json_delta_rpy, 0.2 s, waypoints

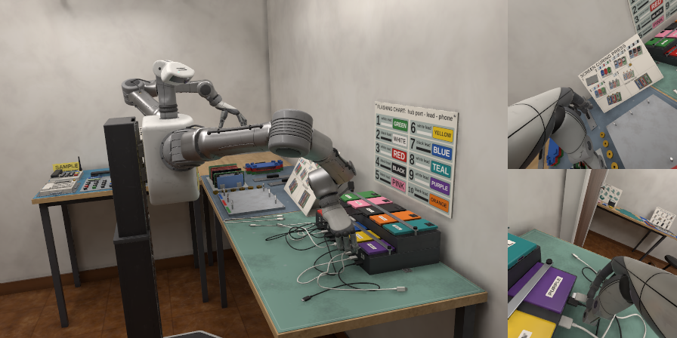R 535 -424 67, 22 5 -97, -13 -99 -8, 0, tips 18 39 122, 22 53 123, 7 48 68, -11 47 61. L 356 449 333, 0 0 -100, -100 0 0, 104, tips 9 10 133, 25 -112 135, 6 -113 135, -11 -113 131. Base. Camera -4 -1508 633, 22 95 -24, 97 -24 -5

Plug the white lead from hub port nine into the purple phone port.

{"right": {"position": {"x": 2.2, "y": -1.1, "z": -3.0}, "rotation": {"roll": 6.3, "pitch": 0.6, "yaw": -1.4}, "thumb": {"thumb_x": 1.0, "thumb_y": 8.2, "thumb_z": -2.8}, "index": {"index_x": 0.0, "index_y": -7.7, "index_z": -4.7}, "middle": {"middle_x": -0.1, "middle_y": 0.0, "middle_z": 0.6}, "ring": {"ring_x": 0.0, "ring_y": -0.8, "ring_z": 0.9}}, "left": {"position": {"x": 0.1, "y": 0.0, "z": 0.0}, "rotation": {"roll": 0.0, "pitch": -0.1, "yaw": 0.0}}}
